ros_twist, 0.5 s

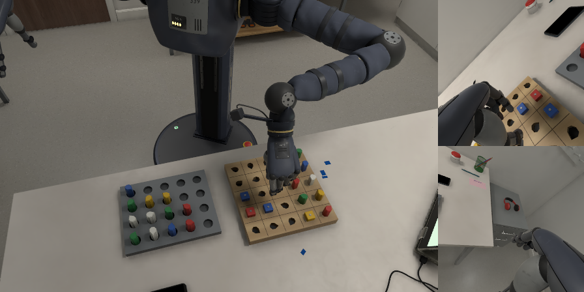R 475 -294 1062, 0 0 -100, 100 0 0, 96, tips 15 -12 123, 21 106 124, 4 106 125, -13 107 122, -28 104 102. L 485 349 831, 0 0 -100, -93 -36 0, 18, tips 15 -24 124, 15 -71 125, 6 -43 72, -10 -41 61, -22 -40 55. Camera 944 346 1526, -60 -18 -78, -30 96 1

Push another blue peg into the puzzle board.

right_twist: {linear: {x: 0.000, y: 0.000, z: 0.000}, angular: {x: 0.00, y: 0.00, z: 0.00}}
right_gripper: {position: 0.096}
right_thumb: {thumb_x: 0.000, thumb_y: 0.000, thumb_z: 0.000}
right_index: {index_x: 0.000, index_y: 0.000, index_z: 0.000}
right_middle: {middle_x: 0.000, middle_y: 0.000, middle_z: 0.000}
right_ring: {ring_x: 0.000, ring_y: 0.000, ring_z: 0.000}
right_little: {little_x: 0.000, little_y: 0.000, little_z: 0.000}
left_twist: {linear: {x: 0.147, y: -0.176, z: 0.000}, angular: {x: -0.01, y: 0.00, z: -0.71}}
left_gripper: {position: 0.019}
left_thumb: {thumb_x: 0.000, thumb_y: 0.000, thumb_z: 0.000}
left_index: {index_x: 0.000, index_y: 0.000, index_z: 0.000}
left_middle: {middle_x: 0.001, middle_y: -0.001, middle_z: 0.002}
left_ring: {ring_x: 0.000, ring_y: 0.000, ring_z: 0.006}
left_little: {little_x: 0.001, little_y: 0.001, little_z: 0.007}
